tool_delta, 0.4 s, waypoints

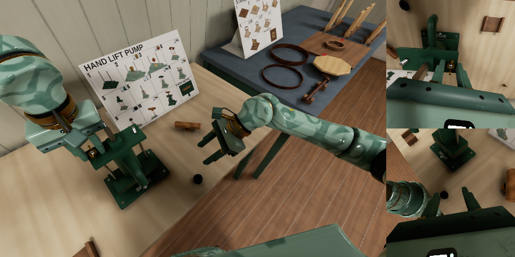R 36 469 271, -65 74 -17, -24 0 97, 54. L -235 347 202, 1 100 -2, -84 0 -54, 27. Base. Head -12 52. Camera 583, 0 79 62, 100 0 0

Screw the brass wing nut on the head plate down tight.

R500500500500499500500 L500500493500500505505 B500500500
